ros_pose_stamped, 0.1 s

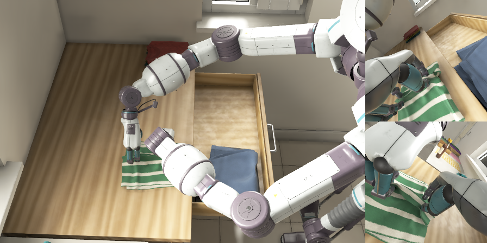R 853 -71 173, 0 1 -100, 4 100 1, 12, tips 21 42 153, 30 74 154, 6 74 155. L 723 -77 182, 0 -3 -100, 3 100 -3, 0, tips 22 -51 152, 30 -71 154, 5 -68 153. Base. Camera 682 1061 1618, -1 -67 -74, -100 1 1
right_pose: {position: {x: 0.8533, y: -0.0707, z: 0.1733}, orientation: {x: 0.021, y: 1.000, z: 0.006, w: 0.002}}
right_gripper: {position: 0.0121}
right_thumb: {thumb_x: 0.0211, thumb_y: 0.0416, thumb_z: 0.1531}
right_index: {index_x: 0.0298, index_y: 0.0739, index_z: 0.1545}
right_middle: {middle_x: 0.0058, middle_y: 0.0744, middle_z: 0.1545}
left_pose: {position: {x: 0.7234, y: -0.0766, z: 0.1815}, orientation: {x: 0.013, y: 1.000, z: -0.015, w: 0.001}}
left_gripper: {position: 0.0000}
left_thumb: {thumb_x: 0.0223, thumb_y: -0.0510, thumb_z: 0.1516}
left_index: {index_x: 0.0302, index_y: -0.0709, index_z: 0.1543}
left_middle: {middle_x: 0.0055, middle_y: -0.0683, middle_z: 0.1532}
base: {forward: 0.0000, left: 0.0000, turn_left: 0.000}

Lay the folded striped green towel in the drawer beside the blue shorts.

right_pose: {position: {x: 0.8529, y: -0.0698, z: 0.1683}, orientation: {x: 0.020, y: 1.000, z: 0.007, w: 0.002}}
right_gripper: {position: 0.0175}
right_thumb: {thumb_x: 0.0211, thumb_y: 0.0388, thumb_z: 0.1531}
right_index: {index_x: 0.0296, index_y: 0.0770, index_z: 0.1545}
right_middle: {middle_x: 0.0058, middle_y: 0.0764, middle_z: 0.1545}
left_pose: {position: {x: 0.7231, y: -0.0765, z: 0.1811}, orientation: {x: 0.013, y: 1.000, z: -0.015, w: 0.001}}
left_thumb: {thumb_x: 0.0249, thumb_y: -0.0776, thumb_z: 0.1397}
left_index: {index_x: 0.0289, index_y: -0.0509, index_z: 0.1458}
left_middle: {middle_x: 0.0061, middle_y: -0.0614, middle_z: 0.1500}
base: {forward: 0.0000, left: -0.0001, turn_left: 0.000}
